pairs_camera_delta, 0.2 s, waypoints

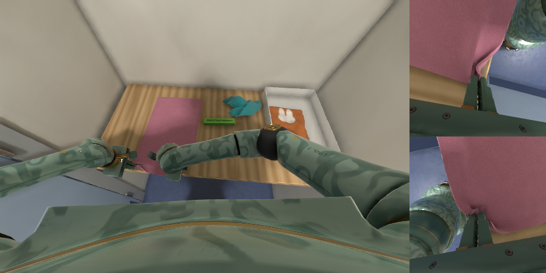R -114 141 631, -7 36 93, 9 -93 37, 4. L -321 130 639, 11 38 92, -8 92 -38, 4. Base. Camera 640, 0 -50 -86

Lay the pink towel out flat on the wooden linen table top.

R: position x=+1 y=-4 z=+2 rotation rx=-0.1 ry=+0.1 rz=-0.1 grip=-1 | L: position x=+0 y=-3 z=+2 rotation rx=-0.1 ry=-0.1 rz=+0.0 grip=-1 | base forward=+0 left=+0 turn_left=+0.0
